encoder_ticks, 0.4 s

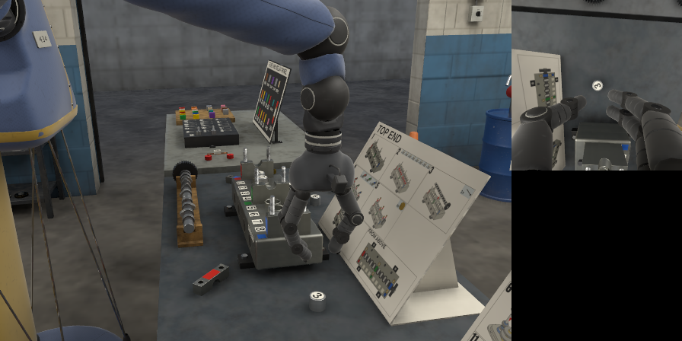R joints 110 61 -128 89 -70 10 -67, 750 -615 128, -1 1 -100, -100 -5 0, 35, tips 0 -29 176, 15 29 178, -15 28 178. Torso joints 745. Base. Camera 561 -1335 513, 10 94 -31, 99 -11 -2
3303,2747,587,3058,1255,2164,1282,35,0,-29,176,15,29,178,-15,28,178,745,0,0,2048

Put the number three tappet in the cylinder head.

3227,2751,624,3039,1286,2129,1272,35,0,-29,176,15,29,178,-15,28,178,745,0,0,2048
